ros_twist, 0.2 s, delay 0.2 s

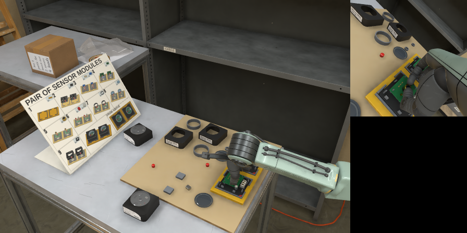R 520 -74 46, 1 0 -100, 7 -100 0, 2, tips 22 40 128, 24 69 131, 8 54 76, -14 52 68. Base. Camera 416 696 829, 30 -76 -58, -94 -34 -3

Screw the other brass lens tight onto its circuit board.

twist: {linear: {x: -0.001, y: -0.002, z: 0.000}, angular: {x: 0.00, y: 0.00, z: -0.27}}
gripper: {position: 0.000}
thumb: {thumb_x: 0.000, thumb_y: 0.000, thumb_z: 0.000}
index: {index_x: 0.000, index_y: 0.000, index_z: 0.000}
middle: {middle_x: 0.000, middle_y: 0.000, middle_z: 0.000}
ring: {ring_x: 0.000, ring_y: 0.000, ring_z: 0.000}
cmd_vel: {linear: {x: 0.000, y: 0.000}, angular: {z: 0.00}}
